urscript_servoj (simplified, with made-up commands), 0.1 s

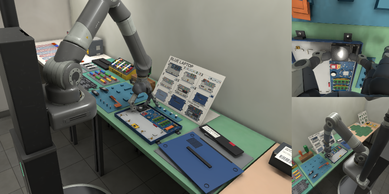R joints -25 40 -17 118 18 30 -22, 520 80 23, 0 0 -100, 100 3 0, 48, tips 0 -37 160, 30 126 156, 0 34 163, -30 106 172. Torso joints 785. Base. Camera -225 -868 737, 56 68 -47, 79 -61 5
servoj([-0.4298, 0.6983, -0.2982, 2.0544, 0.3220, 0.5199, -0.3822])
rq_move(174)
set_thumb([0.000, -0.037, 0.160])
set_index([0.030, 0.126, 0.156])
set_middle([0.000, 0.034, 0.163])
set_ring([-0.030, 0.106, 0.172])
set_torso([0.785])
set_base([0.000, 0.000, 0.0000])

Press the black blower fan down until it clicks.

servoj([-0.4339, 0.6909, -0.3029, 2.0545, 0.3151, 0.5295, -0.3803])
rq_move(171)
set_thumb([0.000, -0.038, 0.160])
set_index([0.030, 0.125, 0.157])
set_middle([0.000, 0.035, 0.163])
set_ring([-0.030, 0.119, 0.163])
set_base([0.000, 0.000, -0.0001])
